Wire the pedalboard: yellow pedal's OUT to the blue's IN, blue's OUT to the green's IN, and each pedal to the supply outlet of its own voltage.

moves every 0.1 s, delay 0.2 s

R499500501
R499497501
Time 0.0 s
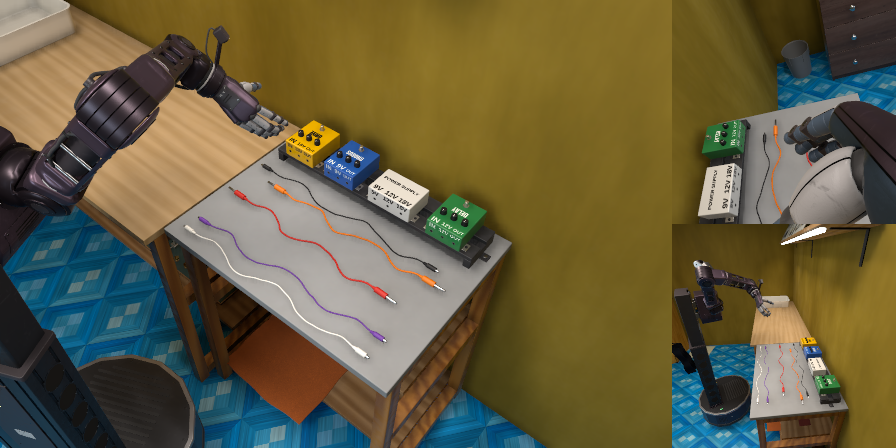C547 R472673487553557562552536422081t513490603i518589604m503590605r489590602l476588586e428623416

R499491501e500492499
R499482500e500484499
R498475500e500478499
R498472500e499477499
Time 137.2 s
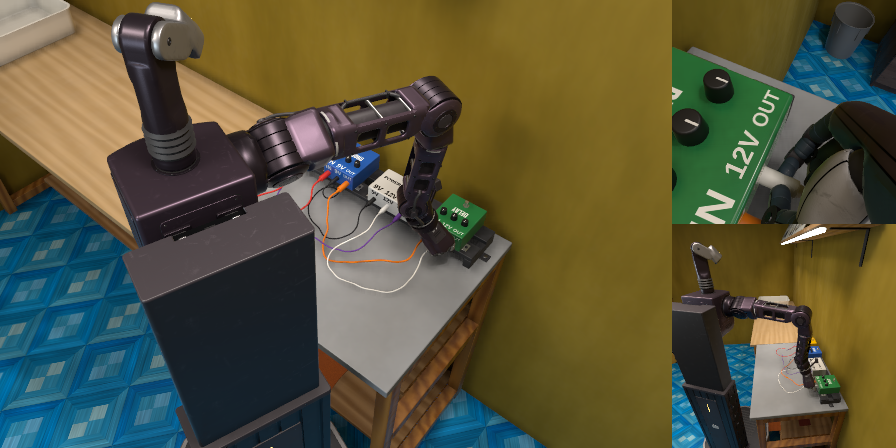C547 R567771484504586551570534437000t514530590i515547592m506538553r492536547l482535543e547661469

R498499498
R497499497500500500500
hold
R498499499t504520486i505480483
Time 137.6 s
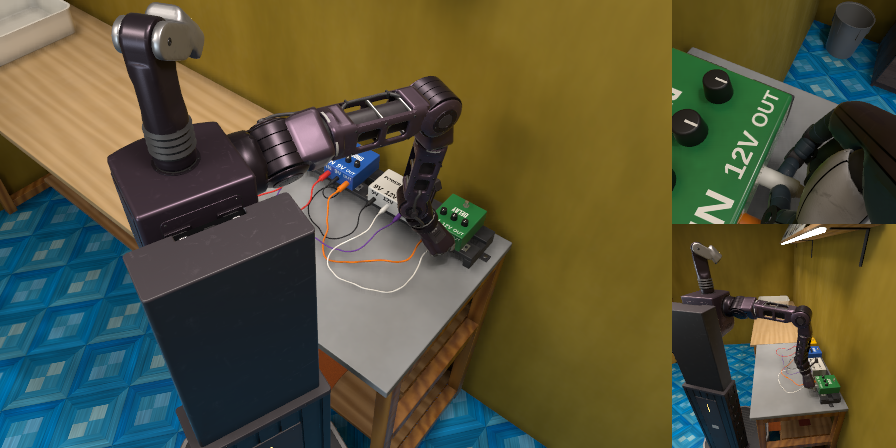C547 R567771484505586551570534437000t515529590i515547592m506538553r492536547l482535543e547660469

Rt503518489i504481486r500501499
Rt503519488i505481485
Rt501510495i502489494
Rt499500500i500499500r500499501
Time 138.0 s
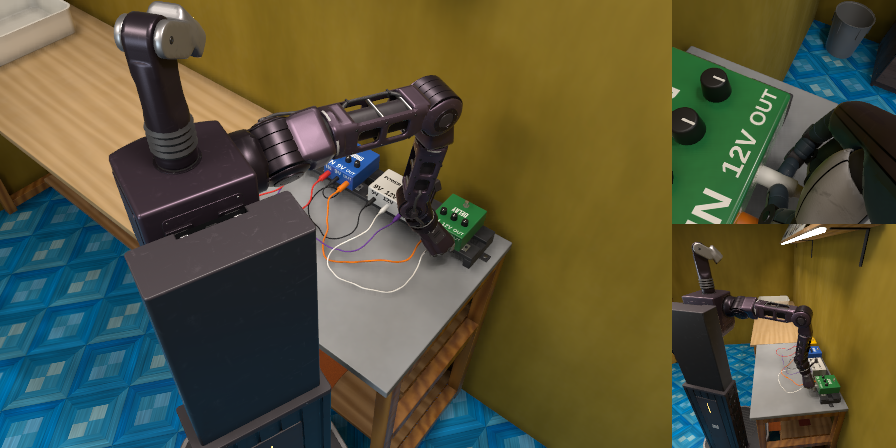C547 R567771484504586551570534437001t516529590i515547592m506538553r492536547l482535543e547660469

R499499500t500498500i500502500
Rt500496500i499504500
Rt500493500i499508499m500499502r500500501l500500501
Rt499494500i499508499m500500505r500500503l501498502
Rt499498500i499504500m500500505r500499503l500498504
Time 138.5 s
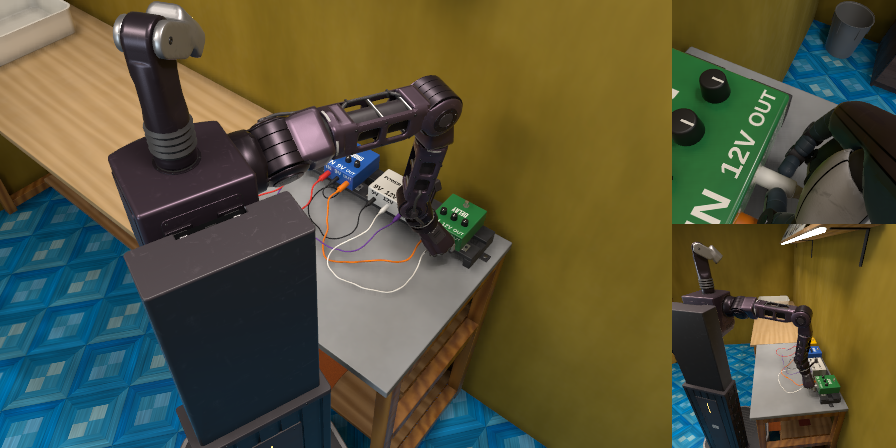C547 R567771483504586551570534437006t515526591i515550592m506538553r492535548l482535543e547660469

Ri500501500m500500505r500497504l500499503
Rt500502500i500499500m500500504r500499504l500500502
Rm500499504r500500504l500500501
R497494498500500499500l500500501
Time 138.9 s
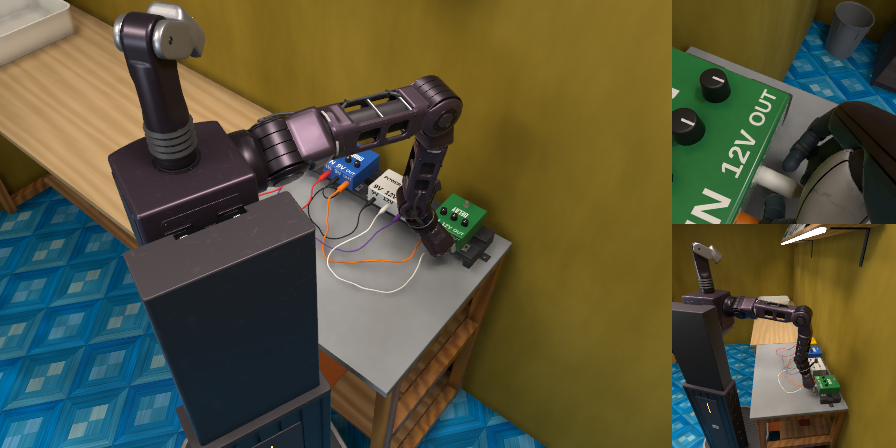C547 R567771483504586551570534437011t514523591i515556592m506537559r492533552l482533547e547660469

R493486495499501498500r500500502l500500501
R484475492498505495500l500500501
R472466491498511490500l500500501
R461461493499517490500l501500502e505488489
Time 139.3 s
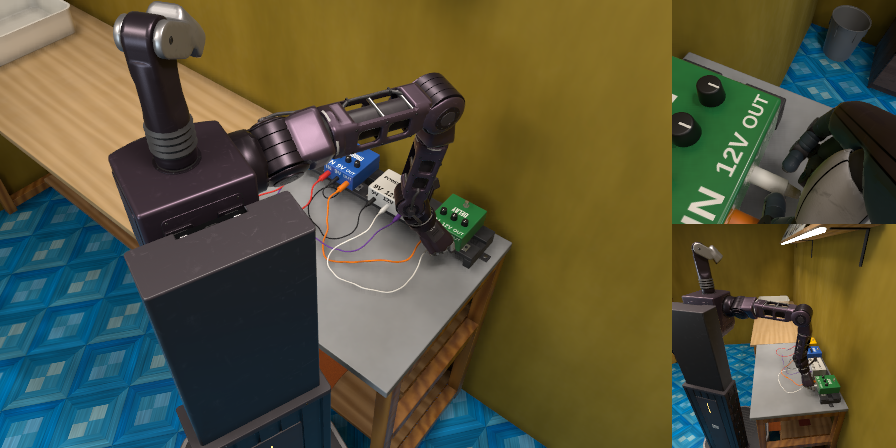C547 R564766482509586550569531435010t515524591i514555592m506536562r492534555l482533548e548656467

R451459496502523493500
R458468498504520497500
R476483499503511498500
hold
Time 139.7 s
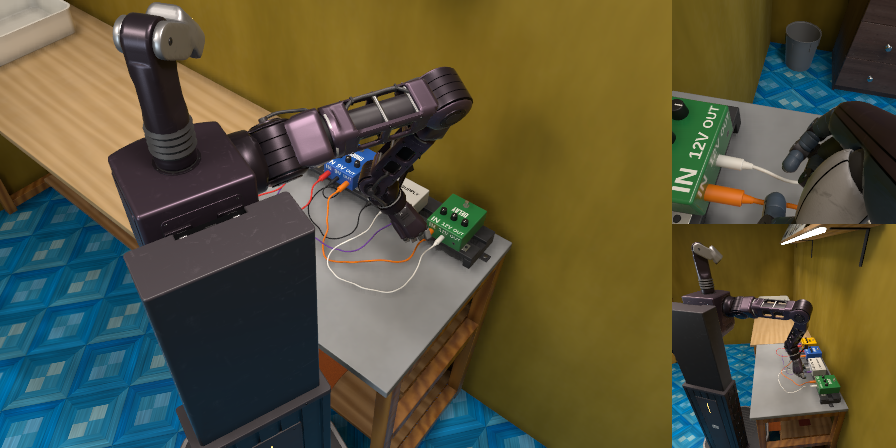C547 R550752479528584546555526420010t515524591i514555592m506536562r492534555l482533550e550652464

R499500501
hold
hold
hold
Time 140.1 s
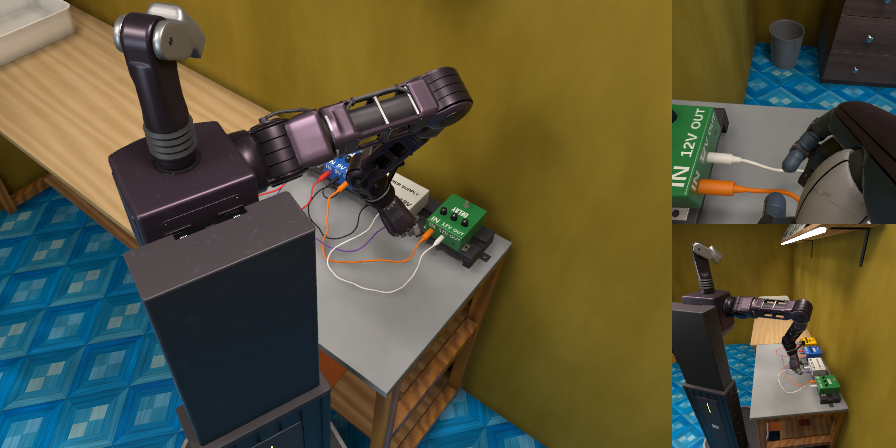C547 R547749479532583546551526418010t515524591i514555592m506536562r492534555l483533550e550652464

R498500501
R497500501
hold
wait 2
R479486501508509504500t498489500i498512500
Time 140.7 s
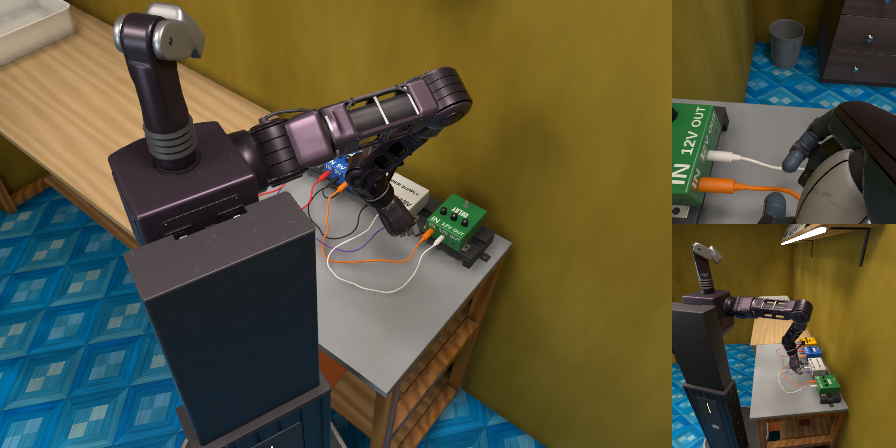C547 R547750480532583546551526418010t515524591i514555592m506536562r492534555l483533550e550653464

R461474501516516508500t498483506i498522509
R458471500517515509500t499479512i499528513
R468477499513508507500t499477511i500521510
R482487500507503504500t501481507
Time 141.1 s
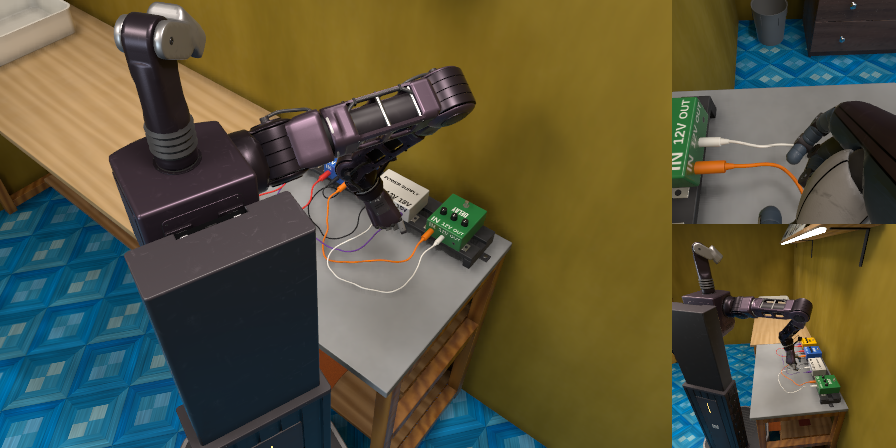C547 R535742480533577554535543417035t513509597i512576601m506536562r492534555l483533550e551650461

R493495500t500489502i500505500
Rt500495500
R499500500500500500500
hold
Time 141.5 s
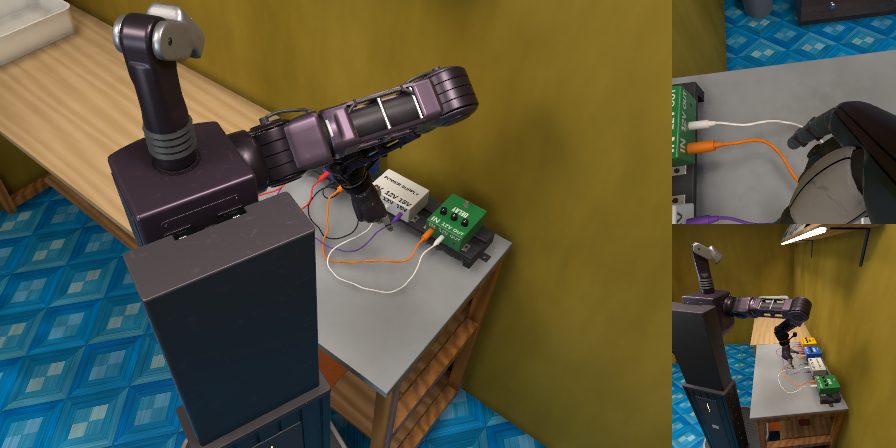C547 R531738480531575558531550419060t513490604i513589604m506536562r492534555l483533550e551649459

hold
hold
hold
hold
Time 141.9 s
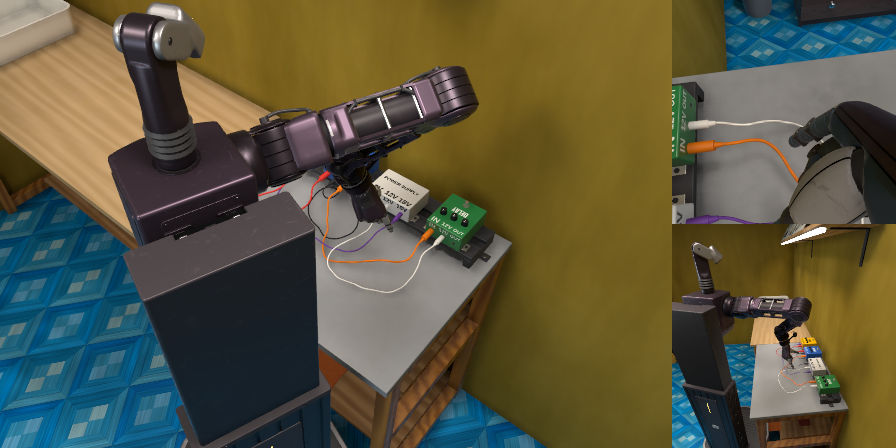C547 R531738480531575558531550419061t513490603i513589604m506536562r492534555l483533550e551648459

hold
hold
hold
hold
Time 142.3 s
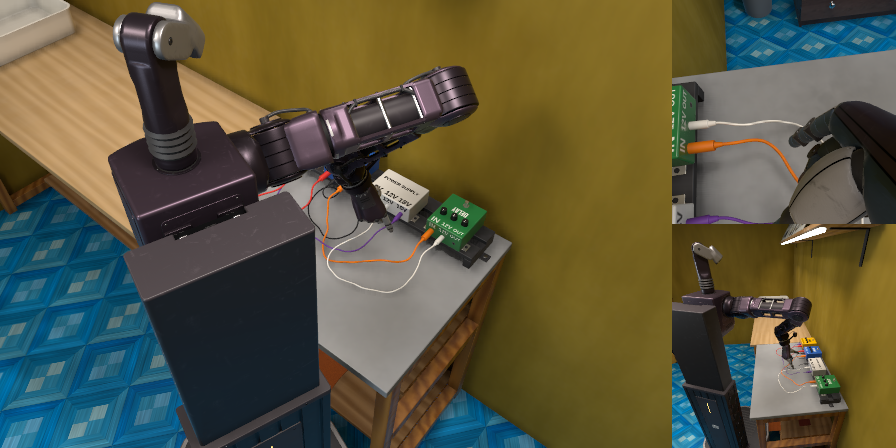C547 R531738480531575558531550419061t513490603i513589604m506536562r492534555l483533550e551648459

done
